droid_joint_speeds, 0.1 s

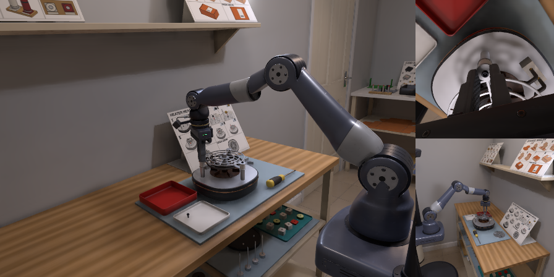R joints -8 54 49 0 78 -56, 654 82 151, 0 0 -100, 89 -45 0, 16. Torso joints 539. Base. Camera -108 803 571, 67 -67 -31, -72 -69 -5

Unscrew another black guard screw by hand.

[0.00, -0.03, 0.06, 0.01, -0.07, 2.22, 0.86, 0.000, 0.000, 0.000, 0.00]
